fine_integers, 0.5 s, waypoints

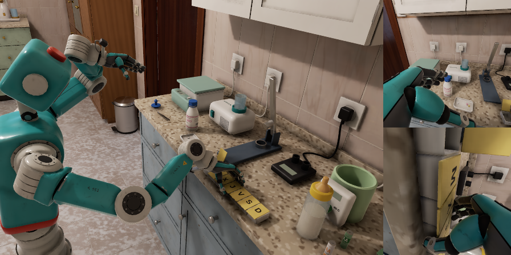R 517 -286 855, 13 -65 -75, 99 13 5, 44, tips 10 3 82, 14 57 83, 3 57 83, -8 53 80, -19 53 72. L 355 18 1118, 52 -62 -59, -81 -58 -11, 63, tips 10 8 81, 14 -69 82, 3 -70 83, -8 -70 80, -19 -69 68. Camera 109 -733 1377, 44 75 -49, 87 -49 4
51683,-28603,85530,16717,18703,-5675,4402,1042,277,8203,1369,5672,8279,279,5666,8279,-805,5313,8002,-1862,5315,7232,35453,1846,111790,22288,-12250,12100,6340,994,757,8135,1393,-6942,8211,263,-6973,8270,-830,-7024,8021,-1858,-6865,6761

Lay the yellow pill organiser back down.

51814,-28411,85531,16649,18629,-5712,4849,965,-36,8207,1360,5974,8278,267,5979,8228,-837,5605,8008,-1861,5515,7232,35459,1815,111791,22277,-12246,12114,6340,993,756,8135,1393,-6941,8211,263,-6972,8271,-831,-7024,8021,-1858,-6864,6762
